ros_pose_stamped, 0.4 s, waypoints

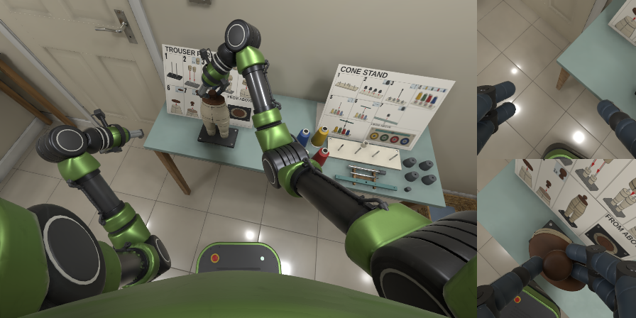R 645 97 1036, 28 22 -93, 62 -78 1, 23, tips 0 -21 146, 12 18 146, -12 20 147. L 472 379 990, 45 21 -87, 42 -91 0, 82, tips 0 50 145, 12 -49 146, -12 -49 147. Base. Camera 98 2 1595, 46 0 -89, 1 -100 0
right_pose: {position: {x: 0.6446, y: 0.0968, z: 1.0362}, orientation: {x: -0.928, y: -0.325, z: -0.173, w: 0.057}}
right_gripper: {position: 0.0227}
right_thumb: {thumb_x: 0.0000, thumb_y: -0.0209, thumb_z: 0.1457}
right_index: {index_x: 0.0115, index_y: 0.0178, index_z: 0.1461}
right_middle: {middle_x: -0.0115, middle_y: 0.0201, middle_z: 0.1472}
left_pose: {position: {x: 0.4719, y: 0.3789, z: 0.9902}, orientation: {x: -0.944, y: -0.210, z: -0.250, w: 0.058}}
left_gripper: {position: 0.0815}
left_thumb: {thumb_x: 0.0000, thumb_y: 0.0500, thumb_z: 0.1451}
left_index: {index_x: 0.0115, index_y: -0.0486, index_z: 0.1464}
left_middle: {middle_x: -0.0115, middle_y: -0.0487, middle_z: 0.1465}
base: {forward: 0.0000, left: 0.0000, turn_left: 0.000}

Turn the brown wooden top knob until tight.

right_pose: {position: {x: 0.6439, y: 0.0978, z: 1.0372}, orientation: {x: -0.983, y: -0.027, z: -0.182, w: 0.003}}
right_gripper: {position: 0.0038}
right_thumb: {thumb_x: 0.0000, thumb_y: -0.0002, thumb_z: 0.1367}
right_index: {index_x: 0.0115, index_y: 0.0034, index_z: 0.1409}
right_middle: {middle_x: -0.0115, middle_y: 0.0019, middle_z: 0.1396}
left_pose: {position: {x: 0.4712, y: 0.3788, z: 0.9905}, orientation: {x: -0.943, y: -0.210, z: -0.250, w: 0.058}}
left_gripper: {position: 0.0817}
left_thumb: {thumb_x: 0.0000, thumb_y: 0.0502, thumb_z: 0.1451}
left_index: {index_x: 0.0115, index_y: -0.0487, index_z: 0.1464}
left_middle: {middle_x: -0.0115, middle_y: -0.0491, middle_z: 0.1465}
